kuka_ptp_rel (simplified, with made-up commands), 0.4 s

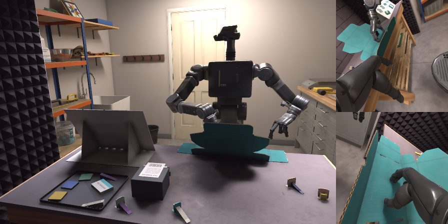R joints 56 22 -64 79 71 -59 -24, 507 -9 917, 1 0 -100, 36 93 0, 57, tips 13 11 124, 24 83 125, 6 84 125, -10 40 66, -21 39 59. L joints -16 42 15 124 74 -77 -41, 303 285 933, 5 -7 -100, -57 82 -9, 96, tips 15 12 123, 24 -103 125, 6 -106 125, -10 -40 66, -21 -39 60. Torso joints 390. Base. Camera 1683 40 1414, -93 -28 -24, -27 96 -4

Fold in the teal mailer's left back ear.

R: PTP_REL {A1 -0.27, A2 0.30, A3 0.18, A4 0.22, A5 0.93, A6 -0.01, A7 -1.78}
R: GRIP(57.1)
R: SET_thumb({thumb_x 1.3, thumb_y 0.0, thumb_z 0.3})
R: SET_middle({middle_x 0.7, middle_y 1.0, middle_z 0.8})
L: PTP_REL {A1 0.06, A2 -0.03, A3 -0.21, A4 0.43, A5 -0.36, A6 -0.04, A7 0.46}
SET_base({forward 3.6, left 13.7, turn_left -1.73})
